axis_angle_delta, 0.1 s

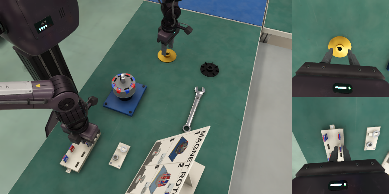R 432 -198 46, 0 0 -100, 96 26 0, 15. L 398 351 46, 0 0 -100, 4 -100 0, 48. Base. Camera 812 -339 812, -35 45 -82, 79 61 -1

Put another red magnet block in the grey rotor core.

right position: 0.0 0.0 0.1; gripper: 0.0
left position: 0.0 0.0 0.0
base: 0.0 0.0 0.0
